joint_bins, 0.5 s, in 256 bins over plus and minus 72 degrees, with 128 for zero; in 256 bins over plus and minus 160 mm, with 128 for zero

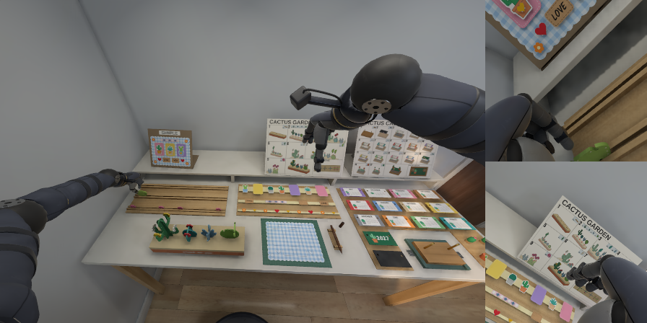R joints 100 46 -71 121 -107 98 -109, 486 -149 467, 0 0 -100, 100 0 0, 96, tips 15 -12 123, 21 106 124, 4 106 125, -13 107 122, -28 104 102. L joints 66 55 -100 45 92 -22 -2, 622 586 77, -1 17 -98, -100 -9 -1, 5, tips 15 -32 124, 16 -62 126, 6 -44 74, -10 -40 66, -21 -40 59. Torso joints 811. Base. Head 5 41. Camera 134 7 730, 75 6 -66, 8 -100 0

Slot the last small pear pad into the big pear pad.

128 128 128 128 128 128 128 255 128 128 128 128 128 128 128 128 128 128 128 128 128 128 128 123 123 132 120 133 130 122 13 128 128 128 128 128 128 128 128 128 128 128 128 128 128 128 128 128 128 128 128 128
